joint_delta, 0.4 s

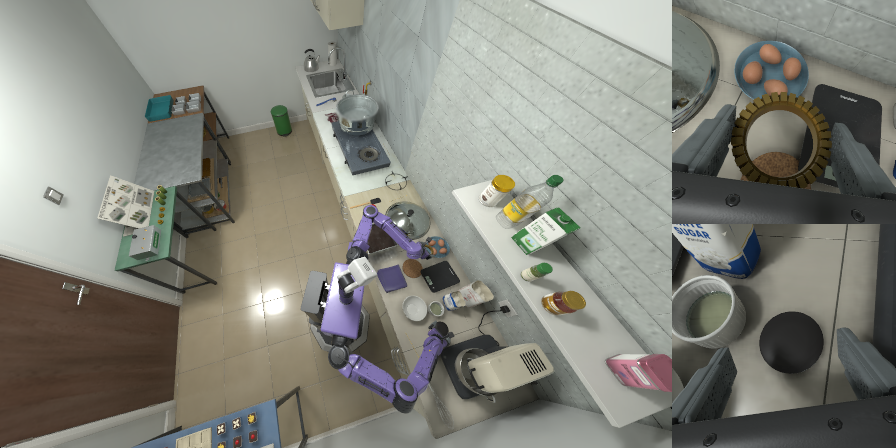R joints 104 21 48 88 74 15 32, 620 -6 77, 47 50 -73, 73 -68 0, 94. L joints 129 88 52 130 16 99 53, 494 428 224, 56 44 -70, 62 -79 0, 86. Torso joints 752. Base. Camera 88 -226 1553, -13 48 -87, 98 20 -4

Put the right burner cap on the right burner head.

R477472510441600497398500 L501501501500501500498493 B500500500
